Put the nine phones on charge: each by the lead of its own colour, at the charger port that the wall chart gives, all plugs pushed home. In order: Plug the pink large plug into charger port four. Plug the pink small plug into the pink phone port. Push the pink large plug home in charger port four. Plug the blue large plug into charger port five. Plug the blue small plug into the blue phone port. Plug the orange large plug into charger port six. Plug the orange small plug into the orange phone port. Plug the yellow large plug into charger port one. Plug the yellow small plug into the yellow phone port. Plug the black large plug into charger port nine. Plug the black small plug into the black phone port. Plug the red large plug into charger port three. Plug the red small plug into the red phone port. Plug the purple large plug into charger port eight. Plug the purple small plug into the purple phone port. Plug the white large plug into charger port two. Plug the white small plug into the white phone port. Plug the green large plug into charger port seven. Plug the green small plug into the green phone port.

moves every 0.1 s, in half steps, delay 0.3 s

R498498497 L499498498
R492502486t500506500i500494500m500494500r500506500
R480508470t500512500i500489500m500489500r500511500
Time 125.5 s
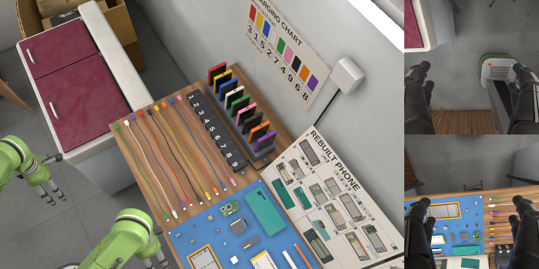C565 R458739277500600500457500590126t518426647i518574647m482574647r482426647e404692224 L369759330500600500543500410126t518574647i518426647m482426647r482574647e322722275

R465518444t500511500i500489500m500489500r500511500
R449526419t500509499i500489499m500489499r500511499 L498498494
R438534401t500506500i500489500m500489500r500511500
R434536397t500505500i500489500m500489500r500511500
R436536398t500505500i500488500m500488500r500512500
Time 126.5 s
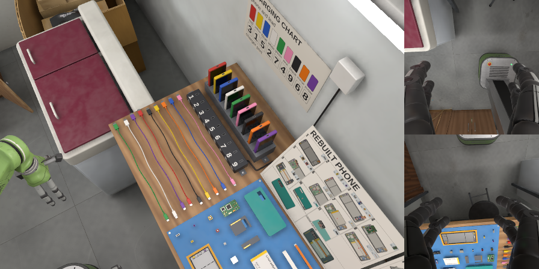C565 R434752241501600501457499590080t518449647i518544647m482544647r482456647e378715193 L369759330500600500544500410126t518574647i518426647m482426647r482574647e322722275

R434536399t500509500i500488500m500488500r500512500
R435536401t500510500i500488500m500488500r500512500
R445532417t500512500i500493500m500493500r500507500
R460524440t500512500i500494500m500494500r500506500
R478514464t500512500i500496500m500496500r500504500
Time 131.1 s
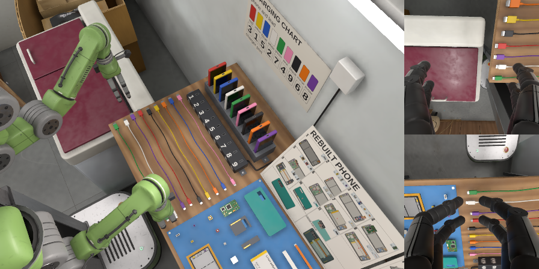C565 R463765305500600500451500587024t518480647i518520647m482520647r482480647e402729266 L412759427500600500549500413126t518574647i518426647m482426647r482574647e369722369

hold
hold
hold
hold
hold
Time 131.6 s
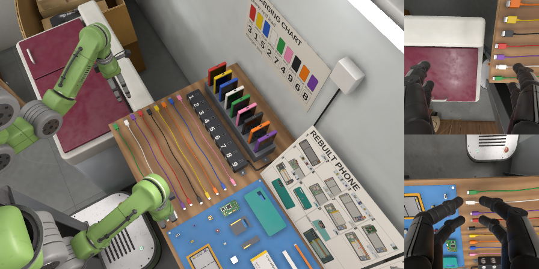C565 R463765305500600500451500587024t518480647i518520647m482520647r482480647e402729266 L412759426500600500549500413126t518574647i518426647m482426647r482574647e369722369

hold
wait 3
R504500502504488495500 L500500497500502500500t500494500i500506500m500506500r500494500
R512500506506472491500 L503502498500506500500t500489500i500511500m500511500r500489500
R525498514507458482500 L507506500501510502500t500488500i500512500m500512500r500488500
R542496519508448474500 L513510500501514502500t500491500i500511500m500511500r500489500
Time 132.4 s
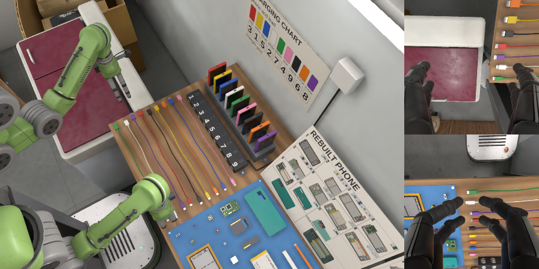C565 R463765305501600501448500586024t518480647i518520647m482520647r482480647e402729266 L412759426500600500549500413126t518573647i518427647m482427647r482573647e369722369

R566488525507440460500 L517514502501518502500t500494500i500511500m500511500r500489500
R586478528505436446500 L521516504500520503500t500495500i500511500m500511500r500489500
R599464525497440437500 L524516505498522501500t500495500i500511500m500511500r500489500
R603450520493448430500 L524516505500522500500t500493500i500511499m500511499r500489499
R601432514489456426500 L521516504501522502500t500492500i500511494m500511494r500489494
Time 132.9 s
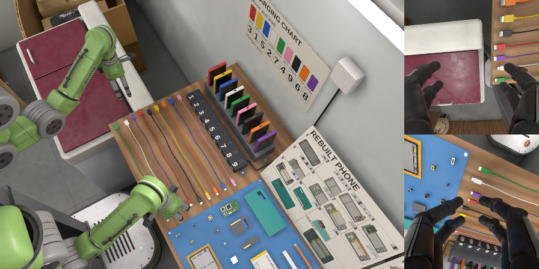C565 R481762312531594514414522546024t518480647i518520647m482520647r482480647e403738267 L417762427498600500534501406094t518557647i518447647m482447647r482553647e372725371

R596418508485462424500e495518496 L521514504501522502500t500492499i500512489m500512489r500488489e514506509
R587406502479470423500e494510495 L524512505501520502500t500492498i500513485m500513485r500487485e514498509
R577396499477476422500e494504495 L524514505501520502500t500491495i500511489m500511489r500489489e514500509
R564386499474478422500e492500496 L524514505501522502500t500491492i500511494m500511494r500490494e514500509
R552378499471482422500e491498494 L524512505501522502500t500490488i500510498m500510498r500490498e515498506
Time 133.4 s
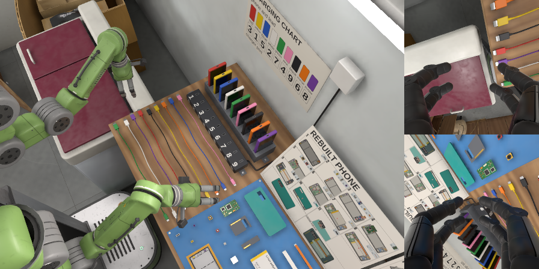C565 R506744316574564522433573512024t518480647i518520647m482520647r482480647e404744267 L423766429496600501516501401065t518546646i518465637m482465637r482535637e376726374

R536374498467488423500 L525512504501522502500t500489489i500506500m500506500r500494500e516498508
R522376496462492423500 L525512504501522502500t500490493i500505500m500505500r500495500
R510378493456498425500 L524510505501522502500t500492496i500503500m500503500r500496500
R497382490450504427500 L525508504503522500500t500492499i500503500m500503500
R484390495443510428500 L525510504503522500500
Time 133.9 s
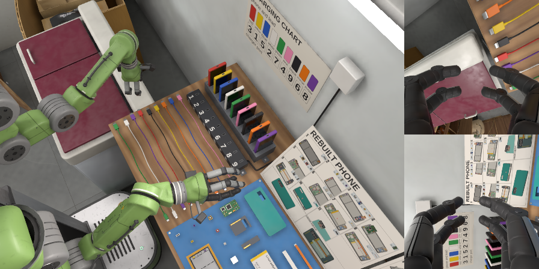C565 R520711316596511524494597478024t518480647i518520647m482520647r482480647e404745267 L430771431494600502496502400036t518530632i518477631m482477631r482523631e380726377

R472398503440512430500 L525510504501522502500t500495500
R463408518437512433500 L524510502502522503500t500500499i500502499m500502499r500498499
R457420530433512435500 L525508504502522503500t500498498i500507497m500507497r500493497
R449436546430512437500e499496498 L523506508501522502500t500500499i500501500m500501500r500499500e512500506
R445452557429510439500 L522504509501522502500t500498501i500498501m500498501r500502501e518508511
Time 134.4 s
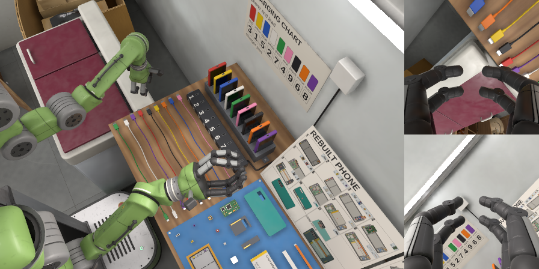C565 R515681317589463525544560433024t518480647i518520647m482520647r482480647e404746267 L437774432492600505475503403025t518521631i518480631m482480631r482520631e386728379

R442470566427510440500 L518502511502522503500t500499501
R444490575425508441500 L519498516504522502500
R449512579423508445500 L514500519503522500500
R455530579420508447500e490452493 L514494522501522502500e508504507
R464552575418510451500e496476498 L514494522502520503500
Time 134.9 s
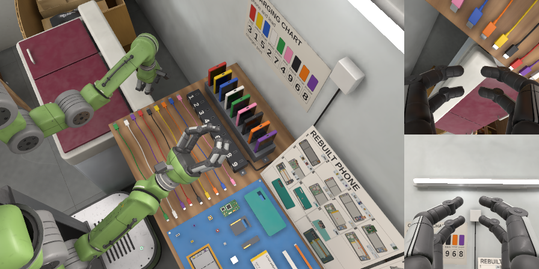C565 R501670334566444550547479414024t518480647i518520647m482520647r482480647e400737265 L443775435490599508456503410023t518520631i518481631m482481631r482519631e391729382

R473568568418510454500e500490500 L517494520502522503500
R482582559417508457500e504494502 L519498516502522503500
R487590550417508460500e508504504 L518498511502522503500e516492508
R493602538415508464500e510514507 L522498506502522503500e507488502
R495608526416504468500 L526498501504522502500e518496501
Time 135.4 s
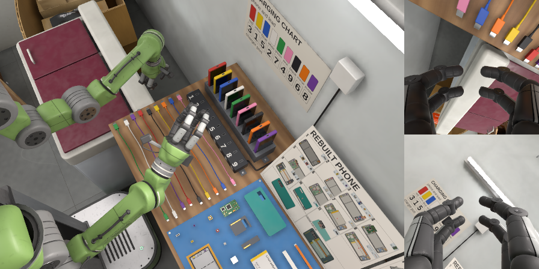C565 R492684354551466579515413453024t518480647i518520647m482520647r482480647e399731264 L448774441490599511438503421023t518520630i518480631m482480631r482520631e396729386

R492614516418498471500 L528502494502522503500
R484616509418492474500 L530506490502522503500
R472618503419484479500 L534510485504522505500
R462614499422478483500 L537510479504522505500
R458598494433476488500 L535510476502520503500
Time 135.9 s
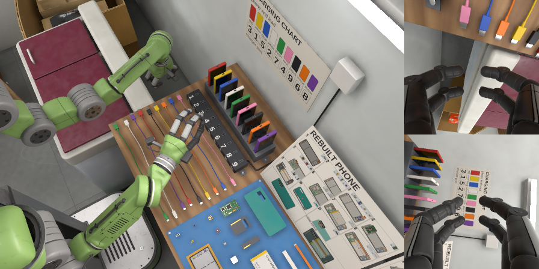C565 R490715361549516586484405526024t518480647i518520647m482520647r482480647e401731264 L455775441489598515424501436023t518520630i518480631m482480631r482520631e401728386

R457580493446476491500 L531510474503516500500
R461554495461478495500 L525508476503512500500
R466536498473482498500 L517506482501508502500
R480516500484490499500 L507502490
hold
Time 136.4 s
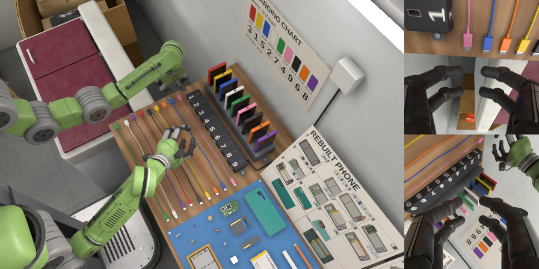C565 R478742360535558574463437568024t518480647i518520647m482520647r482480647e402729264 L464778435489597520414500450023t518520630i518480631m482480631r482520631e406728384

L499498498
R497498500
hold
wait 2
R497498500
L496496498
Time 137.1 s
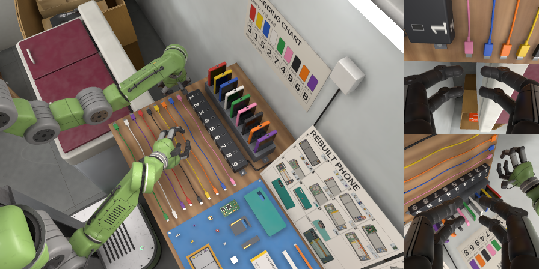C565 R477743360533561572461440570024t518480647i518520647m482520647r482480647e402728265 L465779435489597520413500450023t518520630i518480631m482480631r482520631e406728383

hold
L499498498
hold
L502508499t500499500i500501500m500501500r500499500
L504526499
L506540498
L508544497
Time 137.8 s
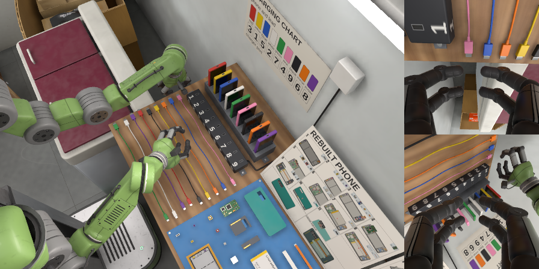C565 R477743361533561572461440570024t518480647i518520647m482520647r482480647e402728264 L465779435489597520413500450023t518520630i518480631m482480631r482520631e406728383

L506538498
L503530500
L503520500
L508510504
L512504506
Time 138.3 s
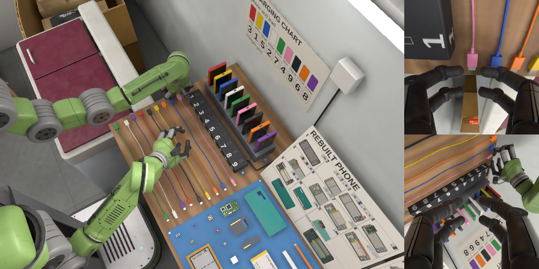C565 R477743361533561572461440570024t518480647i518520647m482520647r482480647e402728264 L467790435488597520413499450022t518519630i518481631m482481631r482519631e408730384

L513502508
L509502506
L504506502
L499506498
hold
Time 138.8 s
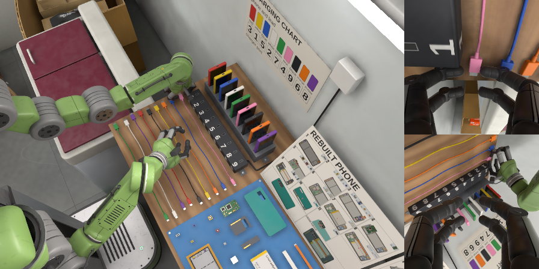C565 R477743361533561572461440570024t518480647i518520647m482520647r482480647e402728264 L470792436488597520413500450022t518519630i518481631m482481631r482519631e411728385

hold
hold
hold
R500500503 Lt500496500i500505500m500505500r500495500
R499502506e506508505
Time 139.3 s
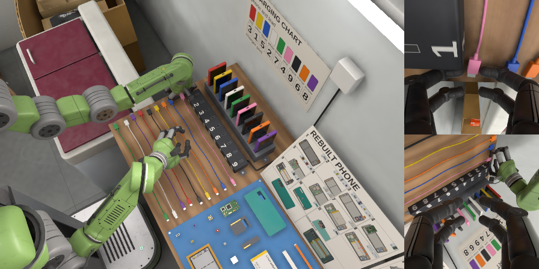C565 R477743361533561572461440570024t518480647i518520647m482520647r482480647e402728264 L470792436489597520413500450021t518518630i518481630m482481631r482519631e411729385

R498502507e506514505 Lm500505500r500495500e501502502
R498502507e506516505 Lt500497501i500504501m500505500r500495500e501498502
R498502507e506512505 Lt500502500i500499500m500505500r500495500e501494502
R498504507e506512505 Li500499500m500505500r500495500e501494502
R498502507e508512507 Lm500505500r500495500e503494500
R498504507e506512505 Lm500505500r500495500e503494500
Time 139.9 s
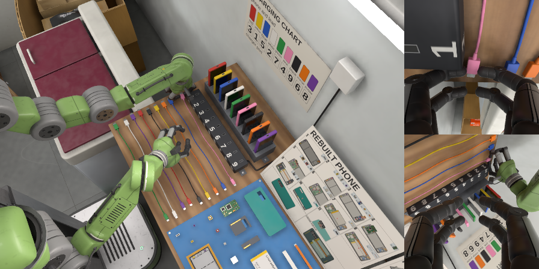C565 R477744362534561572461440569024t518480647i518520647m482520647r482480647e404731266 L470792436489597520413500450013t518515631i518485631m482487631r482513631e410729385

R499504508 Lt500499501m500503500r500497500
R498506511 Lt500496499i500504498m500504497r500496497
R501506514 L499492498t500493497i500509496m500508494r500492494
R501508514 L500482500t500491496i500512494m500511492r500489492
R499508516 L499468498499500498500t500494497i500509496m500508495r500492495
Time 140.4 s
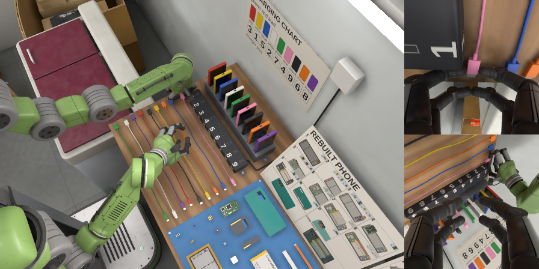C565 R476745365533561572461440570024t518480647i518520647m482520647r482480647e406733267 L470792436489597520413500450015t518516630i518485630m482493631r482507631e410728385

R499508516 L498458494496500498500t500496499i500506498m500505498r500495498
R501508514 L499458476488500494500t500497500i500505499m500504499r500496499
R500508513 L505460456478500487500t500497499i500506498m500505498r500495498
R500510513 L506468435468500481500t500495498i500508497m500506497r500494497
R500506513 L509472423460500477500t500495497i500509496m500508496r500493496
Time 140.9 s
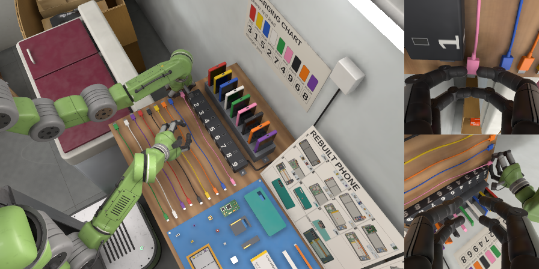C565 R477748369533561572461440570024t518480647i518520647m482520647r482480647e408734270 L470786435490598517413500451012t518514630i518486630m482494630r482506629e409726385

R499504508 L510474417455500477500t500494497i500510495m500509495r500492495
R499504506 L509474416454502475500t500493496i500511494m500510494r500491494
R501504504 L509476416455502477500r500490494
R501504504 L509476416455500477500t500492496i500513494m500511494r500489494
R501504504 L510476417455500477500
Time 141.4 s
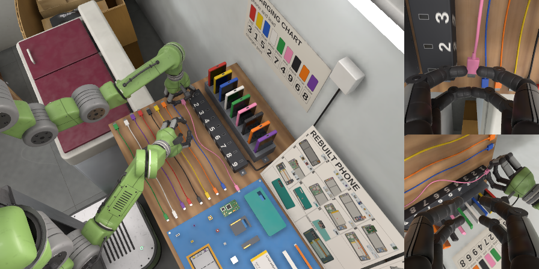C565 R477750373533561572461440570024t518480647i518520647m482520647r482480647e409735271 L474778416509599486413501451011t518514630i518486630m482494630r482506630e402724383

R501504504 L511478422456500478500
R501504504 L509482438466500481500
R501502504 L505488456475500486500
R500500503 L500494477
R500500500 Lt500493496i500511494m500510494r500490494
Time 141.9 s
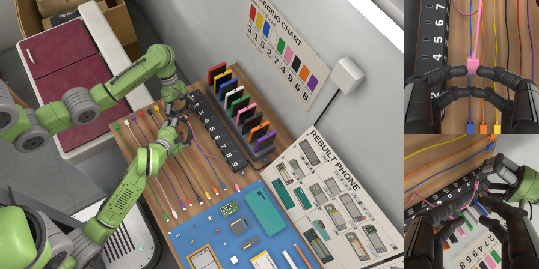C565 R478751374533561572461440570024t518480647i518520647m482520647r482480647e410735272 L477771394528582451413500451011t518513630i518487631m482494630r482506630e395726381

Lt500495498i500507496m500506497r500494497
Lt500496498m500505497r500495497
R497500500e498488497 Le501488502
R498508507502506499500e498490497 Li500507497
R500518517502510496500e501500504 L499498498499500498500
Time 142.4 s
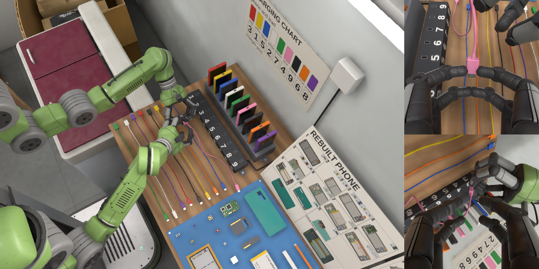C565 R479752375533561572461440570024t518480647i518520647m482520647r482480647e410735273 L477770390531577444413500451011t518514631i518486631m482494631r482506630e394726380

R504526525500510497500e508512514 Le501502502
R509524528500506497500
R512522526500504497500
R510518520
R508512514
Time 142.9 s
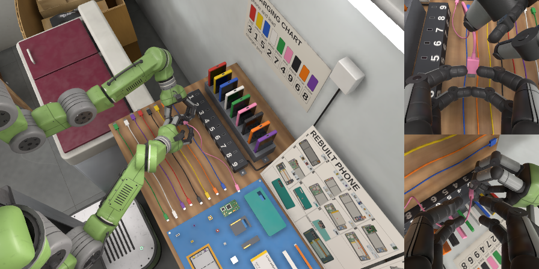C565 R479756379539560570464440572024t518480647i518520647m482520647r482480647e411735275 L477770390532576444413500451011t518514631i518486631m482494630r482506630e394725380

R504508509
R501504504
hold
hold
hold
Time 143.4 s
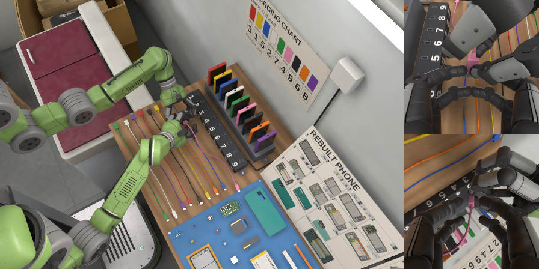C565 R482760384540560569464440572024t518480647i518520647m482520647r482480647e414736278 L477770390532576444413500451011t518514631i518486631m482494630r482506630e394725380

Rt500505500i500495500m500495500r500505500
hold
R499498498t500505500i500495500m500495500r500506500
Rt500505500i500494500m500494500r500506500
Rt500505500i500495500m500495500r500506500
Rt500505500i500494500m500494500r500506500
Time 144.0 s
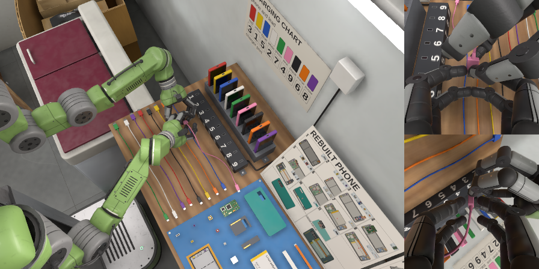C565 R482760384540560569464440572015t518484647i518515647m482515647r482485647e414736278 L477770390532576444413500451011t518514631i518486631m482494630r482506630e394725380

Rt500505500i500494500m500494500r500506500
Rt500500499i500499500m500494500r500506500
Rt500502499i500496498m500498499r500502499
Rt500514494i500480490m500483491r500517491
Rt500525486i500465478m500469478r500531478
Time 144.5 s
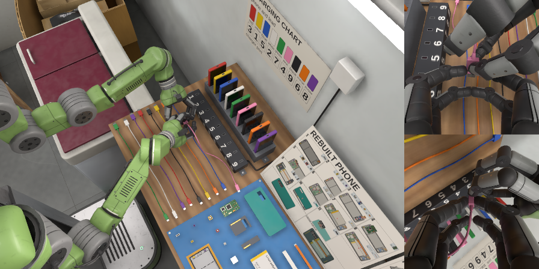C565 R482760384540560569464440572006t518489647i518511648m482508647r482493647e414736278 L477770390532576444413500451011t518514631i518486631m482494630r482506630e394725380

Rt500532480i500457468m500461469r500539469
hold
Rt500530481m500462471
hold
hold
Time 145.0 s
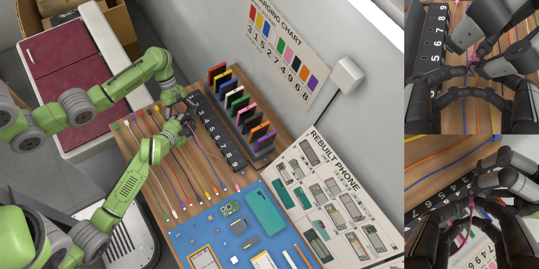C565 R482760384540560569464440572002t518491646i518509646m482505645r482496645e414736278 L477770390532576444413500451011t518514631i518486631m482494630r482506630e394725380

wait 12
Lt500498499i500504498m500503499r500497499
Lt500499500i500501500m500501500r500499500
Lt500501500i500499500m500499500r500501500
Lt500502500i500498500m500498500r500502500
Lt500502499i500498499m500498499r500502499
Lt500503500i500497500m500497500r500503500
Lt500507500i500493500m500488500r500512500
Lt500505500i500495500
Lt500502500i500498500
Lt500499500
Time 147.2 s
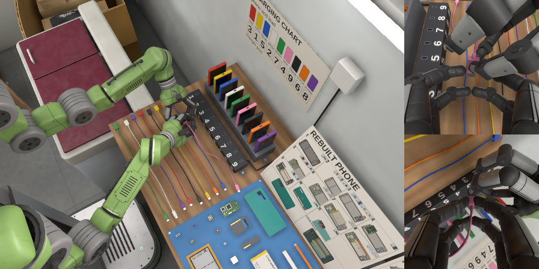C565 R482760384540560570464440572002t518491646i518509646m482505645r482496645e414736278 L477770390532576444413500451018t518517631i518483631m482491631r482509631e394725380

hold
Lt500499500
hold
hold
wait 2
L495494504
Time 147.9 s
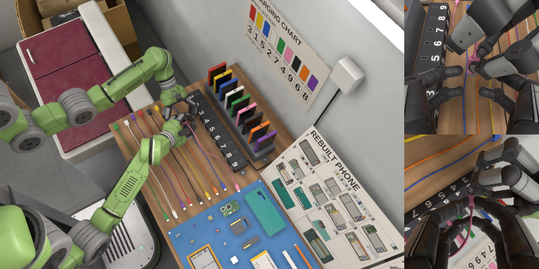C565 R482760384540560570464440572002t518491646i518509646m482505645r482496645e414736278 L477770390532576444413500451024t518520631i518480631m482480631r482520631e394725380

L487488512
L475476526
L461464542
R501500502496500498500 L458462547499500498500
R509502508488498494500 L458474544495498496500
R522508519477498490500 L471492535490496493500
R532514529465496484500 L486514521482492489500
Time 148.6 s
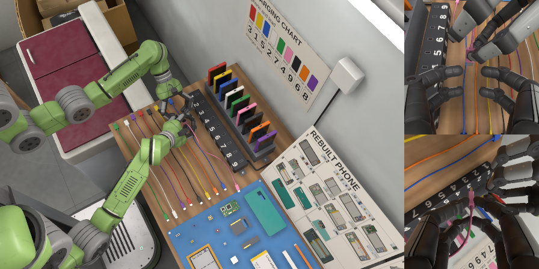C565 R482760384540560569464441572002t518491646i518509646m482505645r482496645e414736279 L472764397532576444413501451024t518520631i518480631m482480631r482520631e391721383

R538518534457496480500 L494530509476490485500
R539518535454496479500 L498536504477490482500
R539516535456496478500 L500536503477488482500
R541514534458496481500 L500536503477488482500
R544514532468498484500 L498538501477488482500
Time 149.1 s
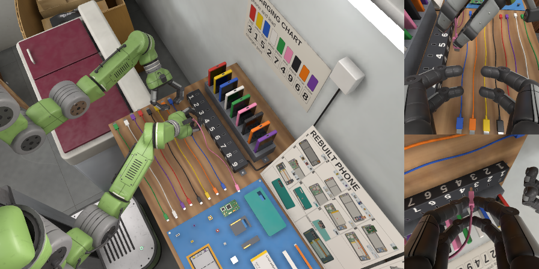C565 R490765391547571552456468584002t518491646i518509646m482505645r482496645e422731295 L467766403543564436416501445024t518520631i518480631m482480631r482520631e387725387

R549514531480498490500 L500538500477488482500
R544514525 L500536500478488484500
R535508516499500498500 L500530500481490484500
R520506507 L499524498486492488500
R507506500 L500518497488494491500
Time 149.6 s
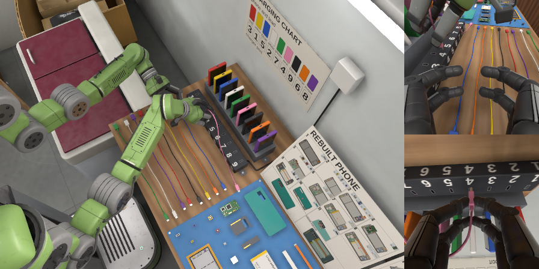C565 R503769400555577532451500587002t518491646i518509646m482505645r482496645e431724313 L468776405558541430423501436024t518520631i518480631m482480631r482520631e385732389

R500504497 L498512497492496493500
R498502497
hold
L500498497
hold
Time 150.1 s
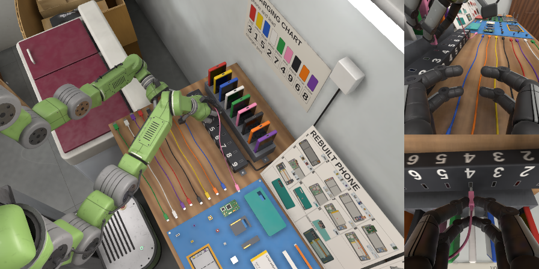C565 R506771402556577532451500587002t518491646i518509646m482505645r482496645e433724315 L468781405565527429427500432024t518520631i518480631m482480631r482520631e385735391

hold
R500498497
R502498496 L499498496
hold
R499498496
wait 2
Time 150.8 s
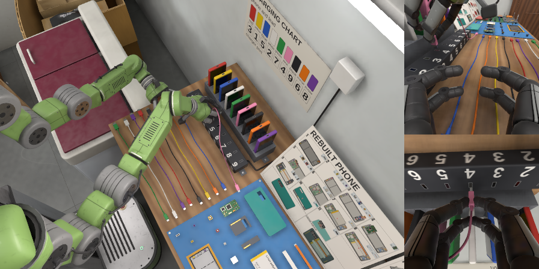C565 R507771402556577532451500587002t518491646i518509646m482505645r482496645e433724315 L468781405565527429427500432024t518520631i518480631m482480631r482520631e385735391

R498500497
R498504497
R498504497
R498504497
R498506497
R499508496
R499512496
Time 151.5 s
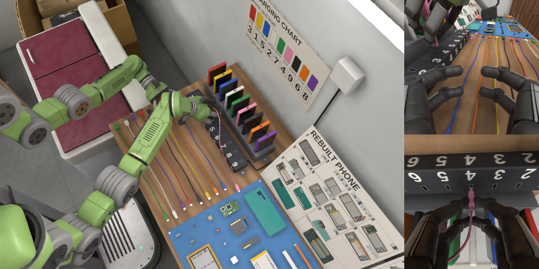C565 R506772402556577532451500587002t518491646i518509646m482505645r482496645e433724314 L468781405565527429427500432024t518520631i518480631m482480631r482520631e385735391

R499516496
R499522496
R499526496
R501532494
R501536494
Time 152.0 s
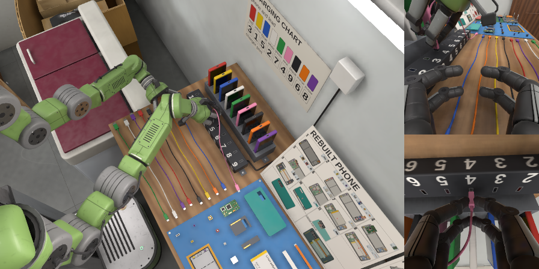C565 R506774402556576532451499587002t518491646i518509646m482505645r482496645e433725314 L468781405565527430427501432024t518520631i518480631m482480631r482520631e385735391

R502530496t501528482
Rt501529481
hold
hold
R500518493t500516492i500476488m500479488r500521488 L496494508
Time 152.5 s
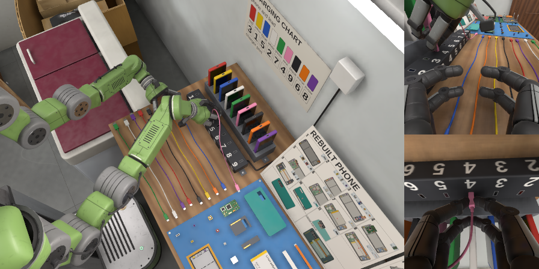C565 R506776402556576533451499587002t518492645i518509646m482505645r482496645e433726315 L468781404565527430427501432024t518520631i518480631m482480631r482520631e385735391

R499510496t500500501i500499500m500499500r500501500 L491486514500498500500
R499506496t500499500i500501500m500501500r500499500 L486480521500496500500
R498502497499500498500t500498500i500501500m500501500r500499500 L482476523500496500500
R496492495t500499499i500501499m500501499r500499499 L477470530500494500500
R492480493t500498499i500501499m500502499r500498499 L474464535500494500500
R486464491t500495500i500505499m500507500r500493500 L471462537500494500500
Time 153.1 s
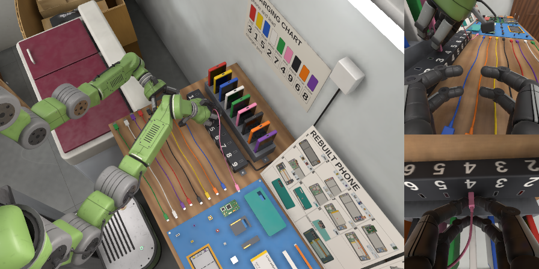C565 R506777402556577532451500587006t518489646i518512647m482507646r482493646e433726315 L466778408567527431428500431024t518520631i518480631m482480631r482520631e383734392

R477456490t501495501i500505500m500507501r500492501 L470460540500494500500
R461452492i500503500m500507501 L470462540500494500500
R444452495i500501501m500504501r500496501 L472464539500494500500
R422462506 L477470532500496500500
R408470517r500499500 L481474524500496500500
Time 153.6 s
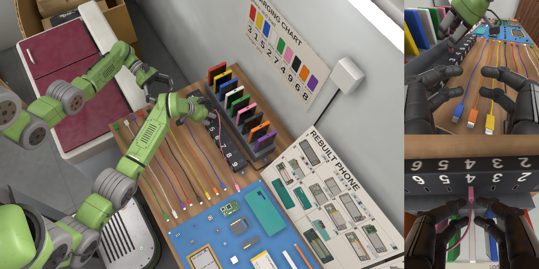C565 R503769400556576532451500587016t518484646i518516646m482513646r482487646e430725312 L459769419571527435432500426024t518520631i518480631m482480631r482520631e379730395

R419480519 L483478520500496500500
R440488513 L485480516
R468492507 L492488509
Rr500503499
R498498497r500503499
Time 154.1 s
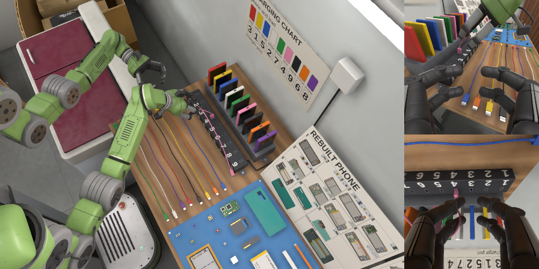C565 R483762404556576532451500587017t519483646i518517647m482516646r482481647e422724311 L453762428574527438436500424024t518520631i518480631m482480631r482520631e377727397

Rr500503499
Rr500503499
Rr500503499
hold
hold
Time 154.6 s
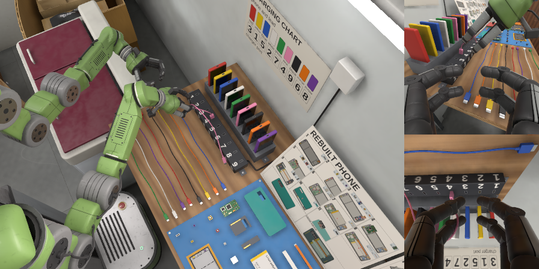C565 R480761404556576532451500587017t519483646i518516647m482516646r482483647e421724311 L453762428573527438435500424024t518520631i518480631m482480631r482520631e377726398

hold
Rt500499501i500502500m500502501r500499501
Rt500487504i500513503m500513504r500487504
Rt500469505i500533505m500533505r500467505
Rt500452501i500548501m500548501r500452501
